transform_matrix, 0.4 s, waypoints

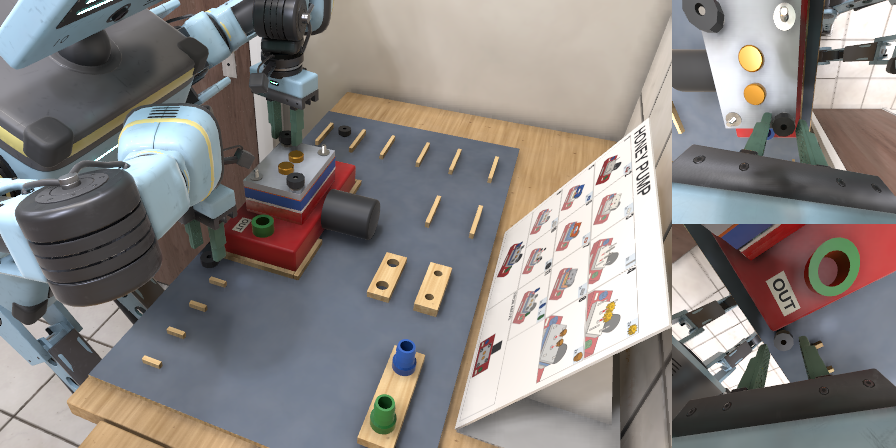R 276 -11 49, 0 0 -100, 97 -24 0, 42. L 309 218 143, 0 1 -100, -98 22 0, 35. Base. Camera 714 -551 626, -29 73 -62, 92 38 1
right matrix: 0.244 0.970 0.002 0.276 0.970 -0.244 -0.002 -0.011 -0.002 0.002 -1.000 0.049; gripper: 0.042
left matrix: -0.219 -0.976 0.002 0.309 -0.976 0.219 0.006 0.218 -0.006 -0.001 -1.000 0.143; gripper: 0.035
base: 0.000 0.000 0.000

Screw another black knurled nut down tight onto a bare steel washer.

right matrix: 0.244 0.970 0.002 0.276 0.970 -0.244 -0.002 -0.010 -0.002 0.002 -1.000 0.049
left matrix: -0.378 -0.926 0.003 0.309 -0.926 0.378 0.005 0.218 -0.006 -0.001 -1.000 0.143; gripper: 0.021
